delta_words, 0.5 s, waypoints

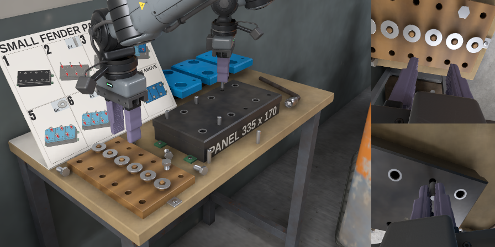R 98 429 1044, 0 100 0, 22 0 97, 8. L -126 400 696, 0 100 0, 74 0 -68, 41. Base. Camera 511, -1 48 88, 100 1 0

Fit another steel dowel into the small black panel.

R left 1 down 8 near 1 tipaway 0 close 2 L right 0 B500500500
